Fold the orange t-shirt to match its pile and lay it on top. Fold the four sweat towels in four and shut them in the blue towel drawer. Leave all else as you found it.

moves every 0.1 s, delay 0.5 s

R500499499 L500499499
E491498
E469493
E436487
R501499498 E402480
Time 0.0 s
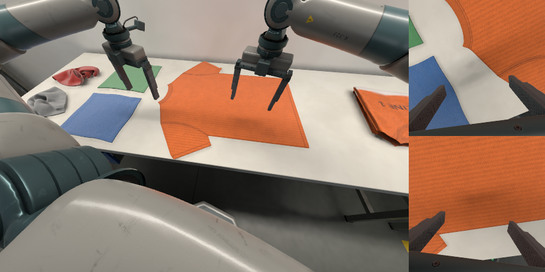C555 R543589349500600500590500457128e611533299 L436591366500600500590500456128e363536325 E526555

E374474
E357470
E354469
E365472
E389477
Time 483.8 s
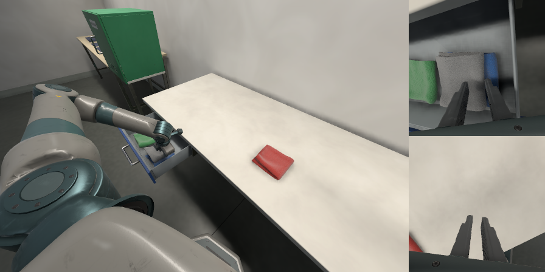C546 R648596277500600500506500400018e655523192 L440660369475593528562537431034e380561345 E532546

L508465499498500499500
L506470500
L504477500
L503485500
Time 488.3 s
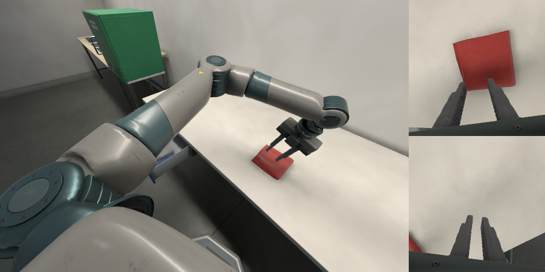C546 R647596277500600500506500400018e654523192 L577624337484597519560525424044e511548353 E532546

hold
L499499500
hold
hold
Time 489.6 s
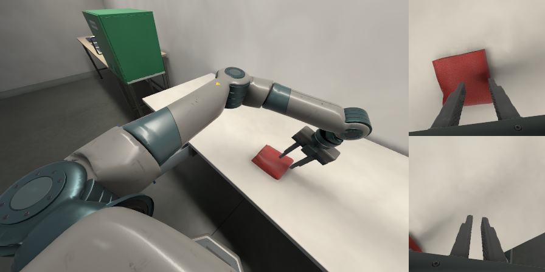C546 R647596277500600500506500400018e654523192 L588629333485597519559524423047e518551348 E532546

L500502499500499500500
L501505498500498500500
L503511497500496500500
L503515497500495500500
L502519498e508511494
L501520499
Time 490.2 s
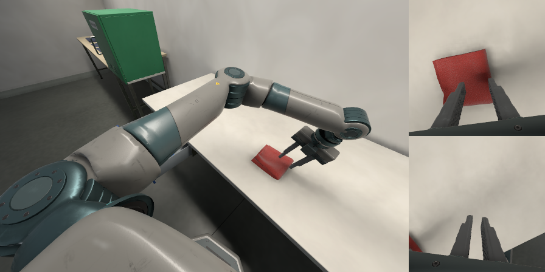C546 R647596277500600500506500400018e654523192 L588629333485597519559524423047e518551348 E532546

L499521500
L499520500
L498518499
L499514499
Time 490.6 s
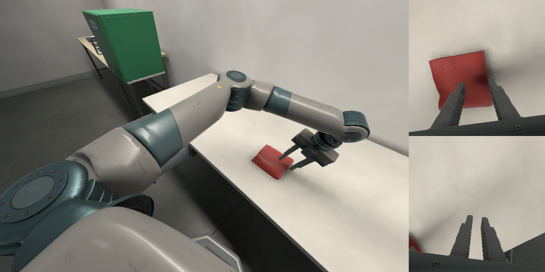C546 R647596277500600500506500400018e654523192 L589633333484597518562524425047e519554347 E532546

L499508500
L499504500
hold
hold
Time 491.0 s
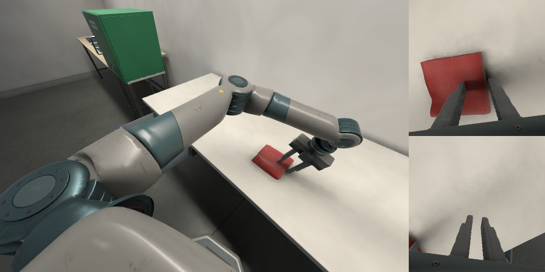C546 R647596277500600500506500400018e654523192 L589639333484597518563524426047e520557346 E532546

hold
hold
L498502501502500501494
L497503502504500502489
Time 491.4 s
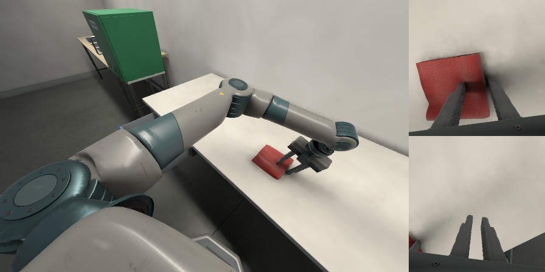C546 R647596277500600500506500400018e654523192 L589641333484597518563524426047e521558346 E532546

L496502503505500504500
L496502503505500504490
L495502504505500505490
L495502503505500504497
L494502504506500505500
L494502505506500505490
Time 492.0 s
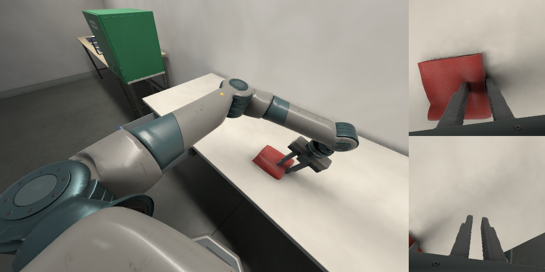C546 R647596277500600500506500400018e654523192 L589641333483596520562527426036e522558345 E532546

L493502506506500505490
L492503507506500505490
L492503507506500505500
L494501504506500505490
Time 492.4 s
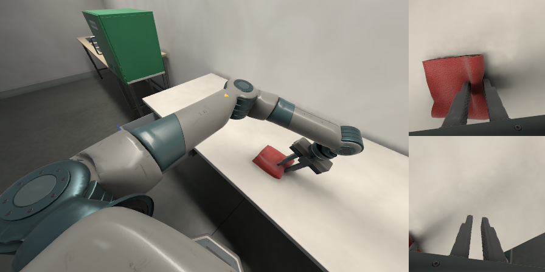C546 R647596277500600500506500400018e654523193 L589641334479594525561533428027e524558343 E532546

L495502504505500504490
L496501503503500502492
L497501502501500501492
L497501502501500501493
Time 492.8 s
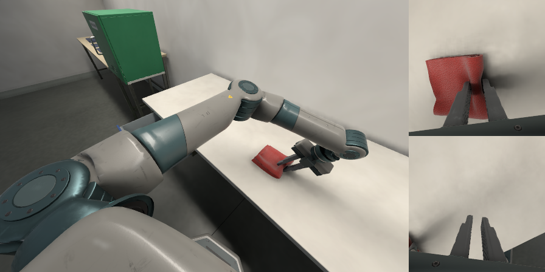C546 R647596277500600500506500400018e654523193 L588641335474592531559540430020e527557341 E532546

L497501502501500501492
L497501501501500500492
hold
L498501501500500500500
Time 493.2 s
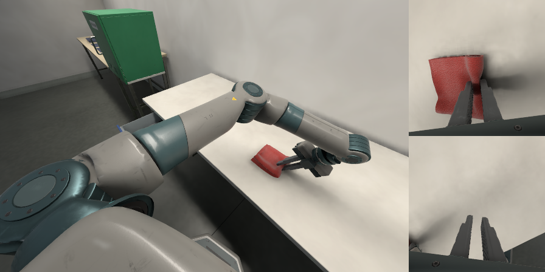C546 R647596277500600500506500400018e654523193 L587641336471589534558545432015e528557339 E532546

hold
hold
hold
L496494503500500499500
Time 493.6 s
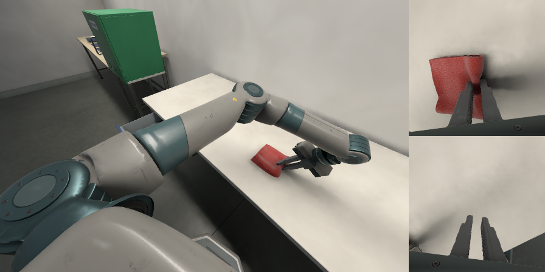C546 R647596277500600500506500400018e654523193 L587641336471589535558545432015e528557339 E532546

L494486505499500499500
Re500500502 L491475509497500498500e487482513
L488466512496500497500
L485459514496500497494
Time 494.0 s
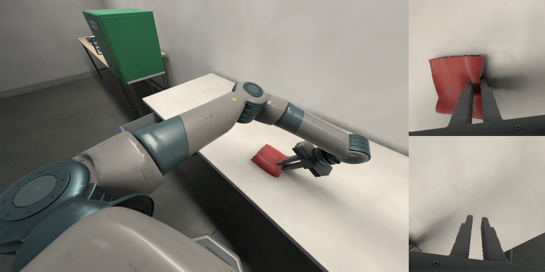C546 R647596277500600500506500400018e654523193 L587641336471589534558545432015e528558339 E532546

L481454516496501497494
L476452518496501497494
L472452519
L468454520497501498500e462471524
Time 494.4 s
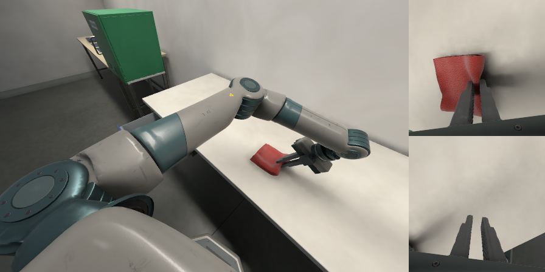C546 R647596277500600500506500400018e654523192 L585635338473590533559543431012e525553342 E532546

L464458520497501498500e461474523
L461464520497501498500e457476523
L459470521
L456475522498501499500
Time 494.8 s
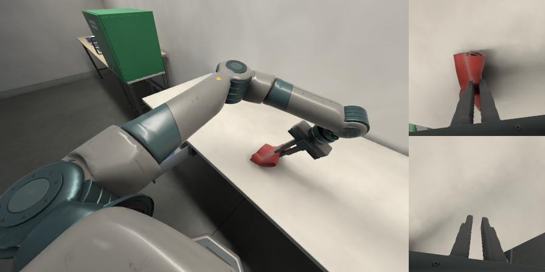C546 R647596277500600500506500400018e654522192 L579621343476593529559538429011e515544350 E532546

L455478523498501499500
L454482523498501499500
L456485522
L461490519499501500500
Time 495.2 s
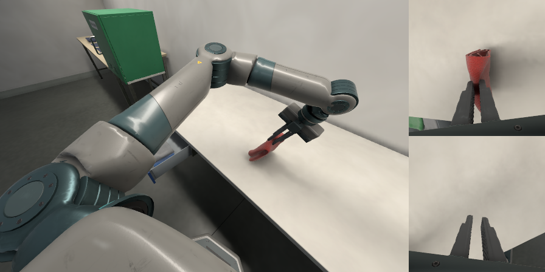C546 R647596277500600500506500400018e654523192 L568610350479594527560534427011e501536358 E532546

L468493515499501500500
L478496509
L488498505499500500500
hold
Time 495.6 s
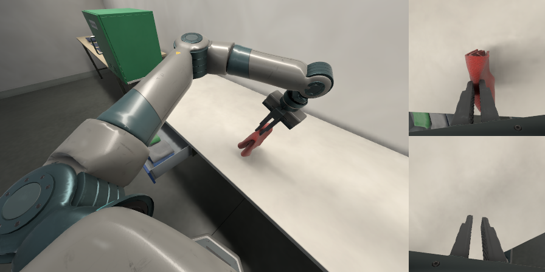C546 R647596277500600500506500400018e654523192 L554604357481595525559532426011e486533364 E532546

L498499500
hold
hold
hold
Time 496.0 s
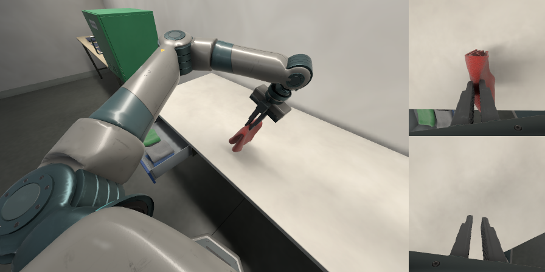C546 R647596277500600500506500400018e654523192 L547602361481595525559531425011e477532366 E532546

hold
hold
hold
hold
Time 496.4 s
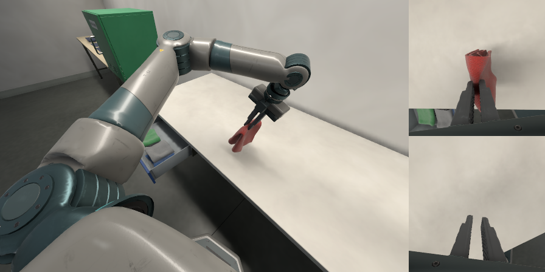C546 R647596277500600500506500400018e654523192 L546602361481595524559531425011e477532367 E532546

hold
hold
hold
hold
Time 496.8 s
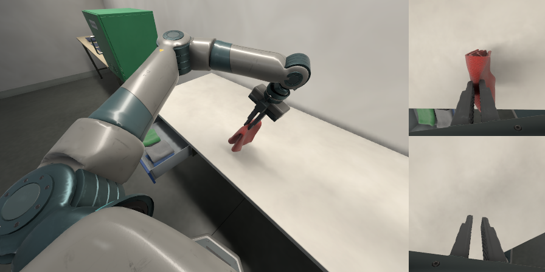C546 R647596277500600500506500400018e654523192 L546602361481595524559531425011e477532367 E532546

hold
hold
hold
hold
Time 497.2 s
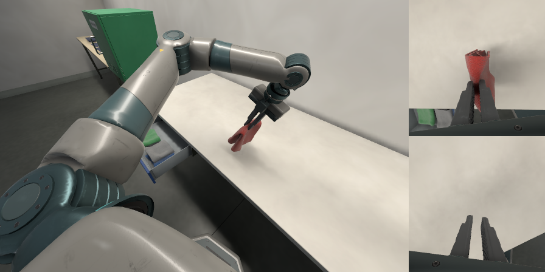C546 R647596277500600500506500400018e654523192 L546602361481595524559531425011e477532367 E532546

L490498504
L481497508500501500500e484496503
L469495515
L460494520500502500500
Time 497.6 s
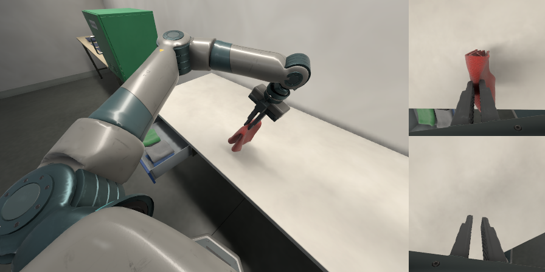C546 R647596277500600500506500400018e654523192 L546602361481595524559531425011e477532367 E532546

L451494524
L446493527
L442494528500502500500
L441494529
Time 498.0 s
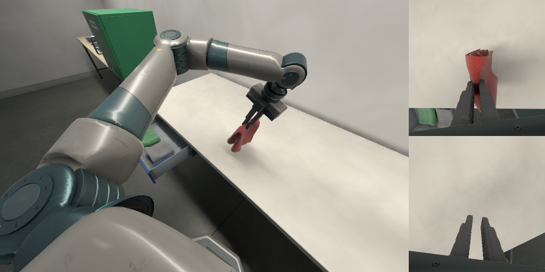C546 R647596277500600500506500400018e654523192 L542602363481595524559531425011e472532367 E532546

L440495528500502500500e438503499
L439496528e439503496
L439497527500502501500e440505494
L439497527e439505491
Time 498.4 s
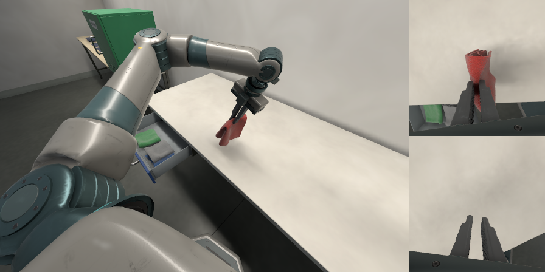C546 R647596277500600500506500400018e654523192 L527600371482595525557531424011e456532370 E532546

L439498527500502501500
L439498526
L439499525500502500500
L439499525
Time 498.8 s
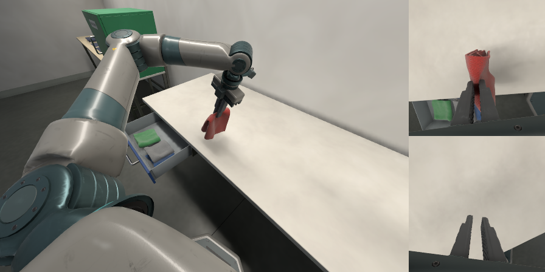C546 R647596277500600500506500400018e654523192 L509599380482595525556530423011e436533369 E532546

L439500525
L438500525e451509479
L438501524
L437502523
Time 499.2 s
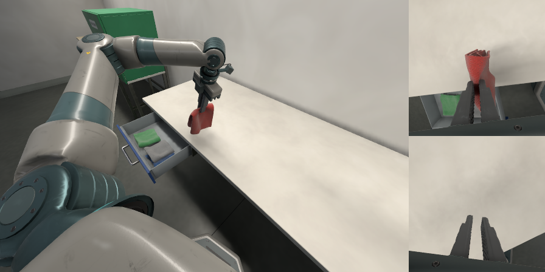C546 R647595277500600500506500400018e654523192 L490598388482595525555530422011e417535365 E532546

L437504523
L437505522
L437506522501500501500
L438507521
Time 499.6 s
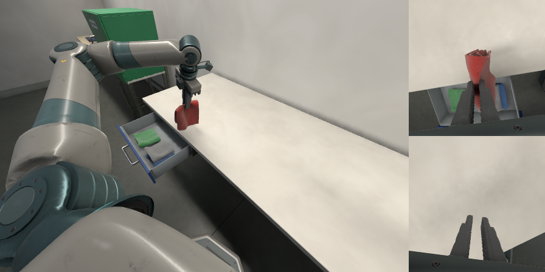C546 R647595277500600500506500400018e655523192 L471599396483595525554530421011e400539358 E532546

L438508521
L438509521
L438510520
L439511520
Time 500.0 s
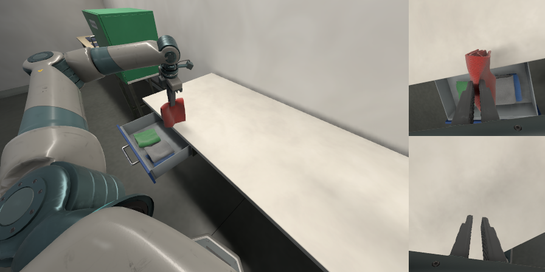C546 R647596277500600500506500400018e655523192 L452600404483595525554530421010e387543350 E532546

L440512519
L441514519
L442518518
L443523517
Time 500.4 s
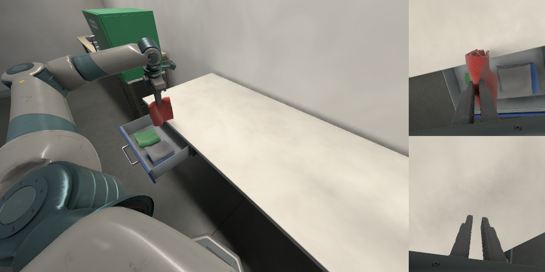C546 R648596277500600500506500400018e655523192 L433603410483595525554530421010e377548342 E532546

L446525516
L451526514
L460523511
L468519508
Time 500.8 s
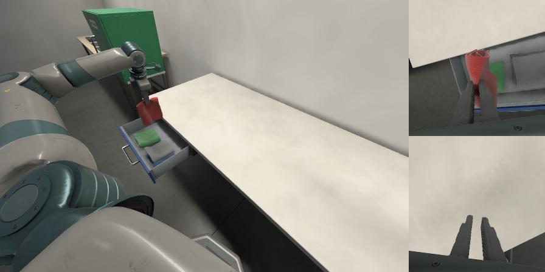C546 R648595277500600500506500400018e655523192 L415608417483595525554530421010e370551336 E532546

L479512505
hold
hold
hold
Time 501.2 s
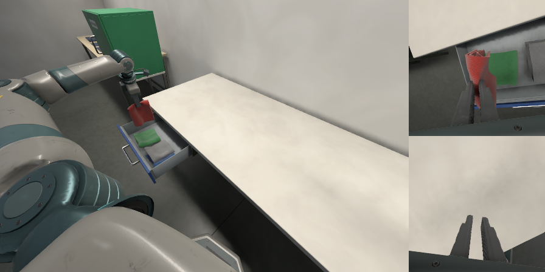C546 R648595277500600500506500400018e655523192 L399616422483595525554530421010e367553332 E532546

hold
hold
hold
L501498498
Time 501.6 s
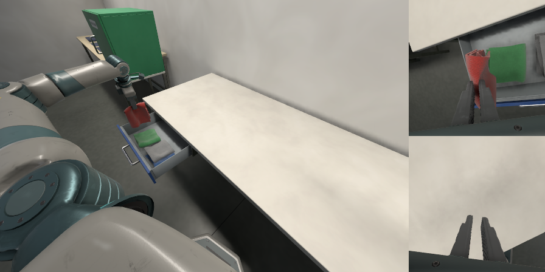C546 R648595277500600500506500400018e655523192 L394620423483595525554531422010e366554330 E532546

L502498497
hold
hold
hold
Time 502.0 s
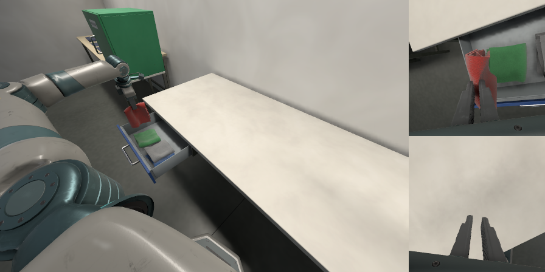C546 R648595277500600500506500400018e655523192 L394620423482595525554531422010e366554330 E532546

hold
hold
hold
hold
hold
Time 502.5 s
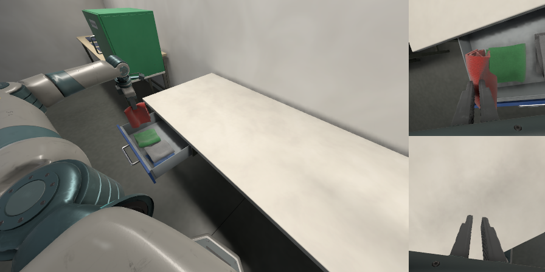C546 R648595277500600500506500400018e655523192 L394620423482595525554531422010e366554330 E532546

L500502500
L499507501
L498514503
L497519505
L496524506
L495526508
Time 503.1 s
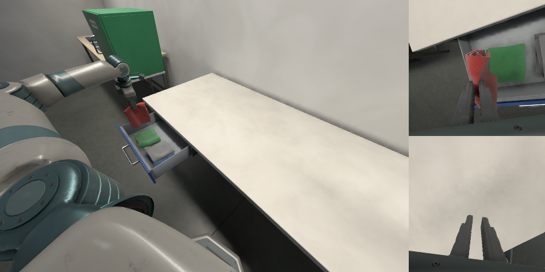C546 R648595277500600500506500400018e655523192 L394620423482595525554531422010e366554330 E532546

L494528510501501500500
L492528512502501501500
L491528512503501502500e507500509
Re501502502 L491526510
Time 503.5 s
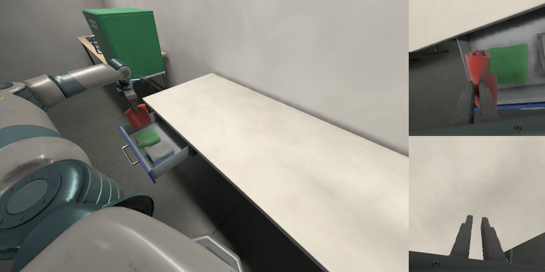C546 R648595277500600500506500400018e655523192 L393625424482595525554531422010e367555332 E532546

L496523504504500502500
L501519495505500503500
L509514485506500504500
L514512477506500504500
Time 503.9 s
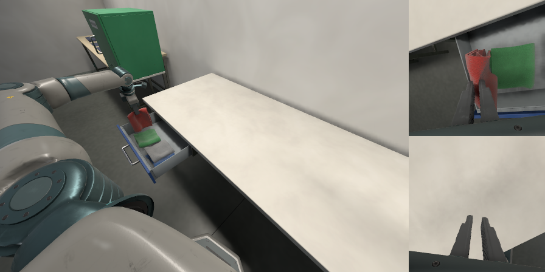C546 R648596277500600500506500400018e655523192 L391635428482595526553532422010e369556334 E532546

L516512474506500503500
L517513474504501503500
L516515475503500502500
L516516477502500502500
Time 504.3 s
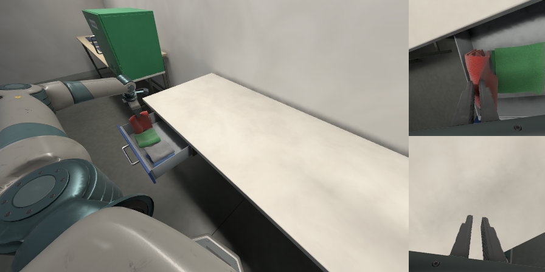C546 R648596277500600500506500400018e655523192 L391642428479593530552537423010e369557333 E532546

L515518478502500501500
L514519478
L513520478
L513521478
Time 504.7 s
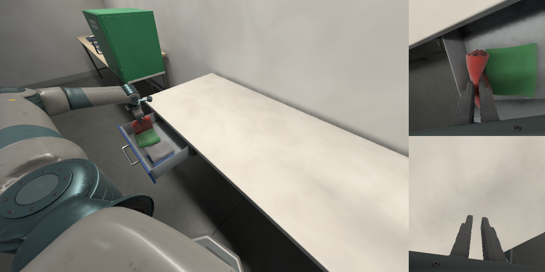C546 R648596277500600500506500400018e655523192 L396646421476590535551543425010e366557331 E532546

L513521479
L513522480499500499500
L511522482
L510521483498500499500
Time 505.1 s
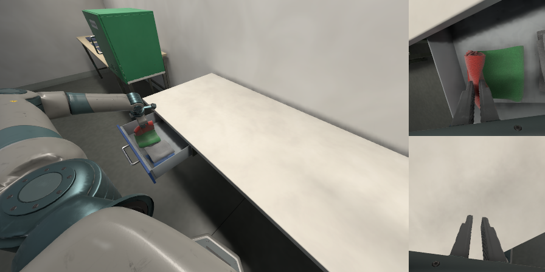C546 R648596277500600500506500400018e655523192 L400652414475590537550545426010e366558330 E532546

L508518486
L506514489e505500507
L504508492499500499500
hold
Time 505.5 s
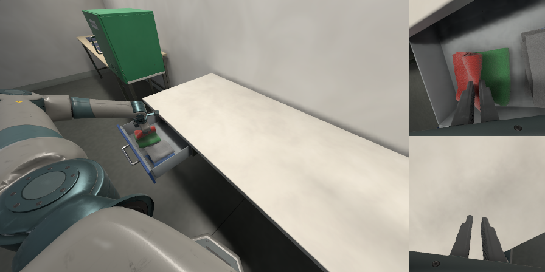C546 R648596277500600500506500400018e655523192 L404660408475590536551544426010e367559331 E532546

hold
L500500499
hold
hold
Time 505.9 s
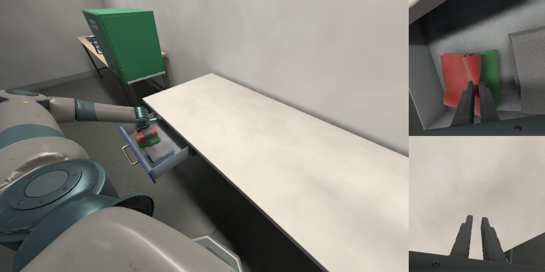C546 R648596277500600500506500400018e655524192 L406665405476590535551543425010e368560332 E532546

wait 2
L501501497
L502504496500500500528
L502504496
hold
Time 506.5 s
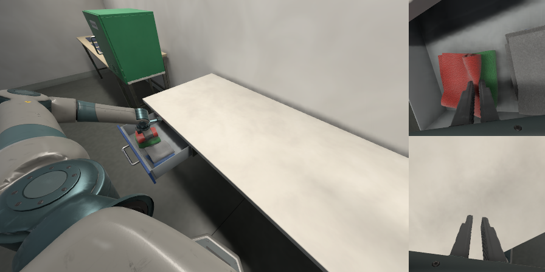C546 R648596277500600500506500400018e655524192 L406666404477591535551542425010e368560333 E532546

hold
hold
hold
L500499499
hold
